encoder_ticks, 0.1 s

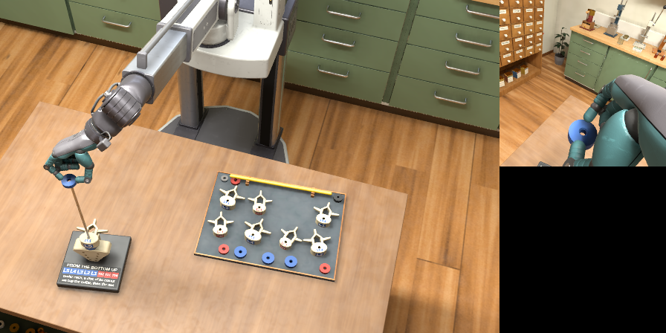R joints -4 109 249 -38 -80 87, 856 -59 381, 43 2 -90, 19 -98 7, 10, tips 17 26 105, 18 68 105, 7 34 77, -8 30 70, -17 31 62. Torso joints 630. Base. Camera 1570 564 1615, -58 -15 -80, -29 96 3
2008,3289,249,1619,1136,3041,10,17,26,105,18,68,105,7,34,77,-8,30,70,-17,31,62,630,0,0,2048

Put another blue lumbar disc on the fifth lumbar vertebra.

2007,3284,246,1617,1140,3045,0,17,28,104,19,62,103,6,33,77,-8,30,68,-16,31,62,629,0,0,2048
